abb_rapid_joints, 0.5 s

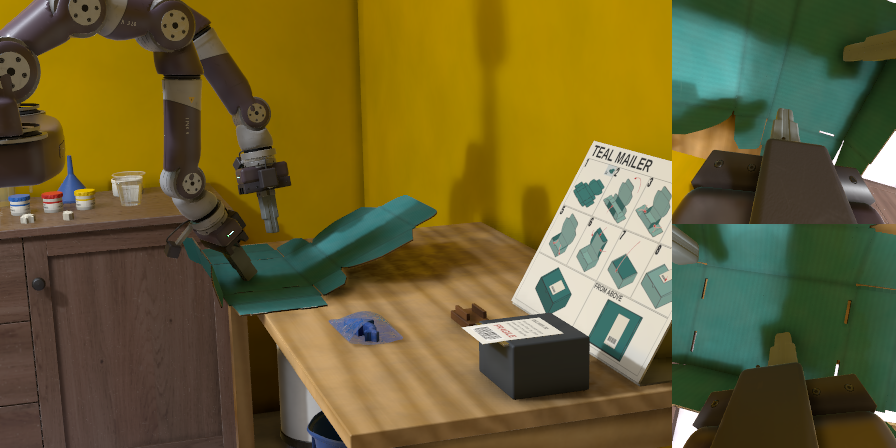R joints -20 55 35 94 -2 -37 1, 468 -34 800, 51 20 -84, 36 -93 0, 0. L joints -10 52 30 66 20 26 -92, 541 81 855, 10 -17 -98, -99 -11 -8, 0. Torso joints 781. Base. Camera 133 -2035 1322, 24 95 -21, 97 -25 -4
T_ROB_R: MoveAbsJ [-19.7,55.0,34.9,93.7,-1.8,-37.0,0.5], vmax, fine, tool0;
T_ROB_R: g_MoveTo 0.0;
T_ROB_L: MoveAbsJ [-9.6,52.0,30.2,65.9,19.6,25.6,-91.6], vmax, fine, tool0;
T_ROB_L: g_MoveTo 0.0;
Set_torso [780.8];
Set_base [0.0,0.0,0.0];

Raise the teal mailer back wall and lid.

T_ROB_R: MoveAbsJ [-19.6,56.5,34.8,92.5,-1.9,-36.5,0.6], vmax, fine, tool0;
T_ROB_R: g_MoveTo 0.4;
T_ROB_L: MoveAbsJ [10.5,50.2,40.1,56.0,57.6,35.6,-128.1], vmax, fine, tool0;
Set_torso [780.0];
